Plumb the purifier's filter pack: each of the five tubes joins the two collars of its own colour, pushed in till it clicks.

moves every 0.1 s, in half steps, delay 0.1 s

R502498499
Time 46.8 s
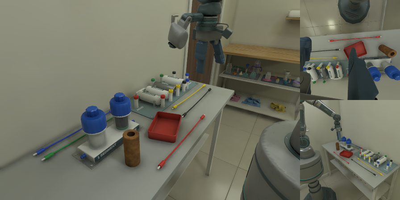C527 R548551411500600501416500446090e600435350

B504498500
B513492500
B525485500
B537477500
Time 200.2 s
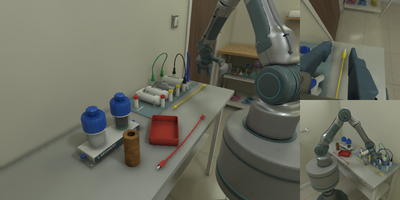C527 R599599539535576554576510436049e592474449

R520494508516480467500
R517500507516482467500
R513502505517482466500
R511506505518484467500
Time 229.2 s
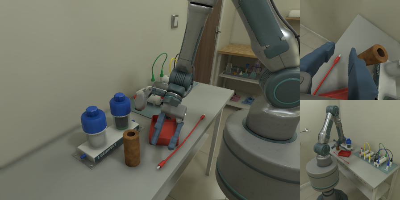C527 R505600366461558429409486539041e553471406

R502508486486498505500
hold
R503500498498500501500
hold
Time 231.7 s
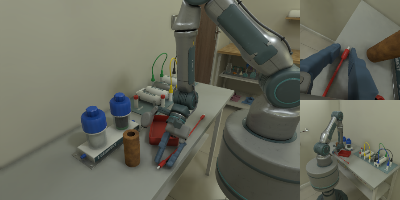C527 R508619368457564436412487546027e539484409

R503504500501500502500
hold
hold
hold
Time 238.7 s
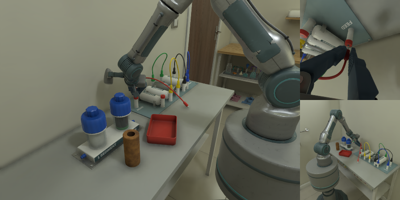C527 R481597469497574567400494502011e544479408

R501506504501500502500
R503506500
R504510499
R503512500
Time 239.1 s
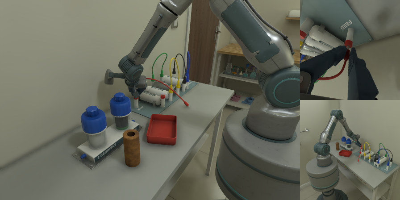C527 R481599470496574567400494502011e543480408

R503512500
R502508499497500500500
hold
hold
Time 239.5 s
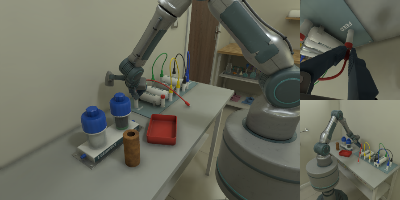C527 R481601470497574567400494502011e542481409

R503498500500500500516
R502496499
R502492496
R501490492497498500500
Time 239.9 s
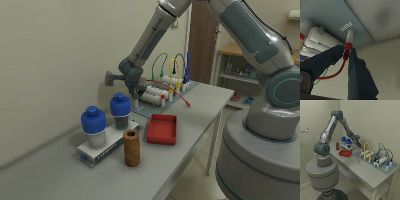C527 R481601470497574567400494502027e542481408

R502490489489496498500
R501490487482494496500
R499490488474494494500
R499492491471492494500
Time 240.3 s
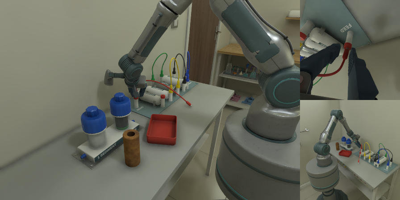C527 R481599468497579561400497499027e545478409

R498494494475494496500
R499496496482494496500
hold
hold
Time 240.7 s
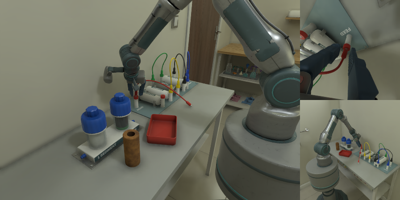C527 R480599467498588547400500495027e547478412

hold
R502498503
R503500508498502501500
R504500517
R507500520
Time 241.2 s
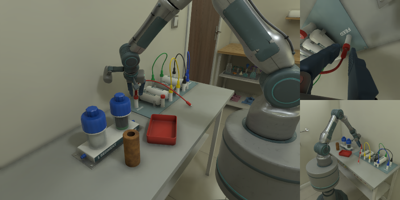C527 R480599468498589546400500496027e547478413

R506498515
R504498509
hold
hold
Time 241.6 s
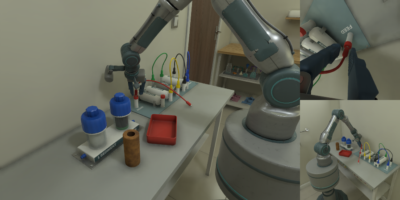C527 R481599471498589546400500496027e547478414

R503498500501500502473
hold
hold
hold
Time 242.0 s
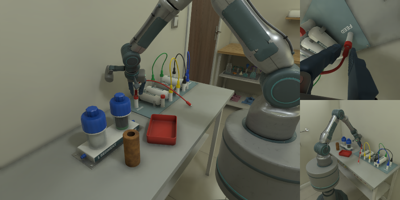C527 R481600471497588547400499496013e547478414

hold
hold
hold
hold
R504500499
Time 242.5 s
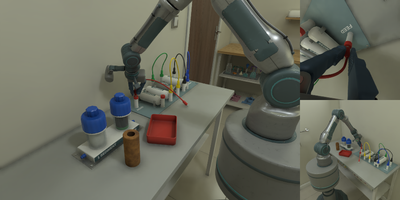C527 R481600471497588547400499496012e547478414

R503504500
R503512500
R503518500501502502500
R504524502
R502530503
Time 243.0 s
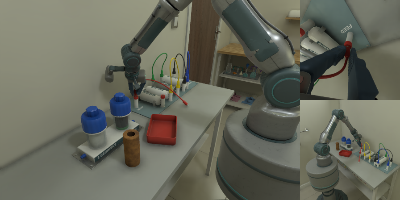C527 R481600471497588548400498497012e546479414

R502534503498500501500
R502538503
R502540503
R500528503
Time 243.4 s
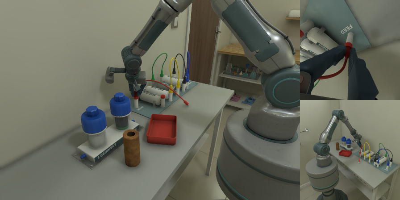C527 R481602472497587549400498497012e545480414

hold
hold
hold
R500518500500500500500
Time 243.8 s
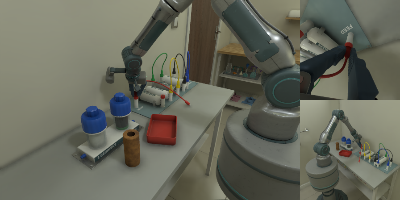C527 R481602472497587549400498497012e545480415

R499508498
R499500498499500498500
R499492496500500497500
R499490496
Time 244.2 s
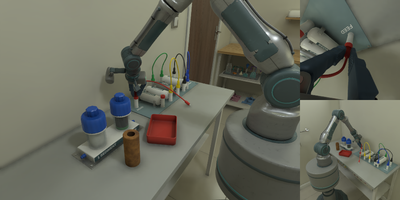C527 R481602472498587549400499497012e545480414

hold
hold
hold
R499490496501500502512
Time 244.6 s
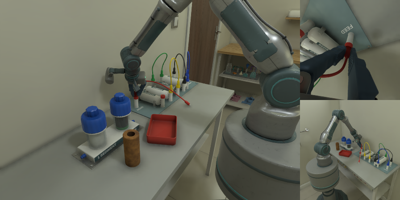C527 R481602472498587550400500497012e545479414

hold
hold
R500490497
hold
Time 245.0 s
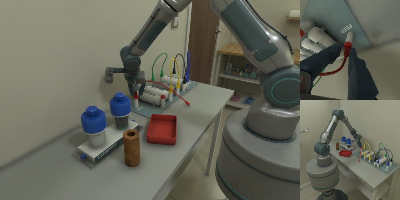C527 R481600471498586550400499497024e546479413

hold
R502498496
R499494488
R503490476497498500500
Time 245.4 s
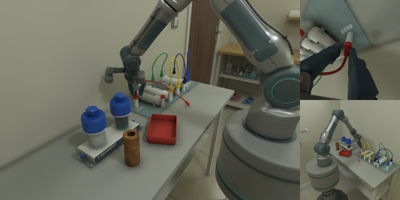C527 R480600470498587550400499497024e546479413

R510484463496494498500
R529484457493486497523
R551490461490478493500
R578500471486472488500
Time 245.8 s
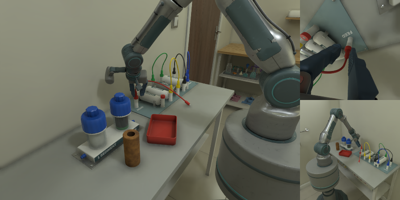C527 R485598463496589546401502488034e551474410

R595510481485470486500
R606514486484468484500
R608516486484468482500
R608516486486468480500
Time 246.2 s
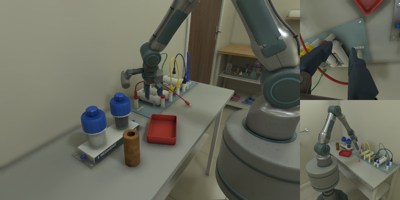C527 R505601460497593536407510466047e561467411

R606516486488468477500
R604514487488468477500
R601514487489470474500
R602514488489472474500
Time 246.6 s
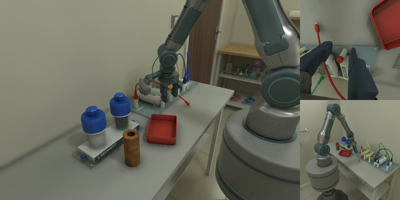C527 R526605457504596529419520444047e568464412

R601514487490472473500
R602512488489474471500
R601510487491474470500
R597510487489476468500
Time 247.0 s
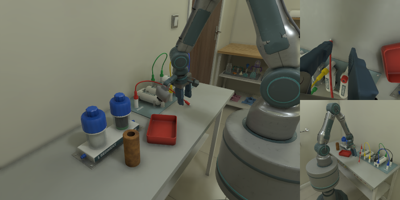C527 R546608455518595524437530429047e572463414

R593510490489478468500
R583512495489480468500
R567512504491480470500
R546510509493484473500
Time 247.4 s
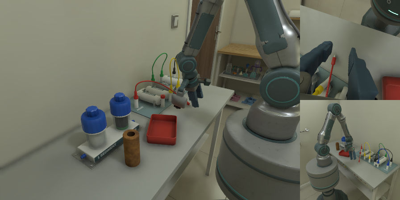C527 R563611454535591521456536418047e570465418

R524508513495490479500
R511504509498494487500
hold
R503498500
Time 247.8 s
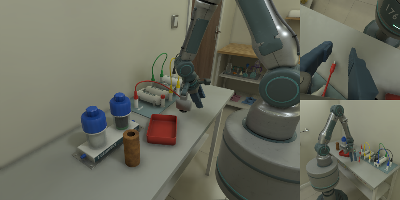C527 R566612456543588521464538415047e566468421

R502498499500500500500
hold
hold
R494500512500496503479
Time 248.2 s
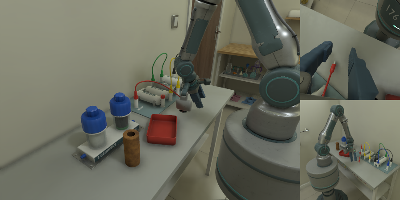C527 R566612456543588521465538415047e566468421

R485504528499490508500
R475506547499482513500
R468508558500476517500
R468506552500478514500
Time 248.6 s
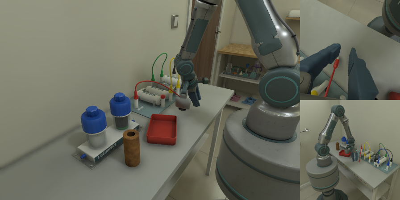C527 R561613465534591525471535411026e568468424

R478504538501484512500
R488502518500492507500
R496500505
R500498500
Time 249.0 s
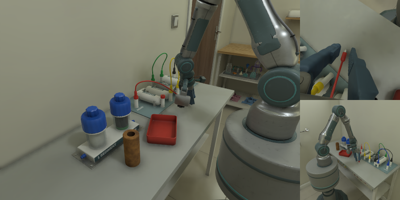C527 R558614470527593527476533409026e569469426

hold
hold
R498500501502504496500
R493504505501510492500
R487510507501516487500
